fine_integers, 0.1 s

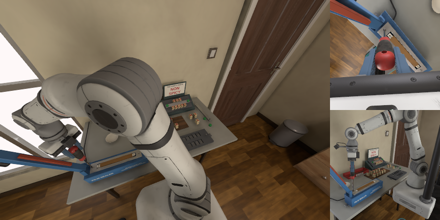R 354 418 262, 0 1 -100, 80 -60 -1, 31. Base. Camera 3 123 724, 70 -24 -67, -33 -94 0
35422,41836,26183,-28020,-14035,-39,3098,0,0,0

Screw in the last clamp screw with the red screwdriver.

35455,41941,26162,-23384,-20950,-99,18,21,1,0
